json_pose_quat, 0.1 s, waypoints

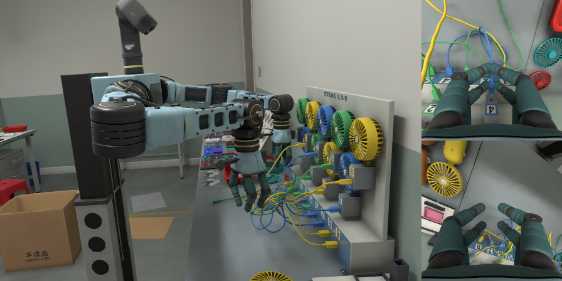R 376 -318 963, 0 0 -100, -48 88 0, 20, tips 19 -18 131, 19 18 131, -19 18 131, -19 -18 131. L 538 85 931, -2 0 -100, -2 100 0, 0, tips 18 3 128, 19 -6 130, -19 -10 131, -19 11 131. Base. Camera 304 -1063 1288, -2 98 -22, 100 0 -7
{"right": {"position": [0.376, -0.318, 0.963], "rotation": [0.002, -0.246, 0.969, 0.001], "gripper": 0.020, "thumb": [0.019, -0.018, 0.131], "index": [0.019, 0.018, 0.131], "middle": [-0.019, 0.018, 0.131], "ring": [-0.019, -0.018, 0.131]}, "left": {"position": [0.538, 0.085, 0.931], "rotation": [0.008, 0.010, -1.000, -0.001], "gripper": 0.000, "thumb": [0.018, 0.003, 0.128], "index": [0.019, -0.006, 0.130], "middle": [-0.019, -0.010, 0.131], "ring": [-0.019, 0.011, 0.131]}, "base": [0.000, 0.000, 0.000]}

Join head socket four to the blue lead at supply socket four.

{"right": {"position": [0.375, -0.317, 0.963], "rotation": [0.000, -0.243, 0.970, 0.001]}, "left": {"position": [0.543, 0.085, 0.928], "rotation": [0.003, 0.010, -1.000, -0.001], "gripper": 0.001, "thumb": [0.018, -0.024, 0.108], "index": [0.019, 0.036, 0.091], "middle": [-0.019, 0.034, 0.090], "ring": [-0.019, -0.035, 0.090]}, "base": [0.000, 0.001, 0.000]}
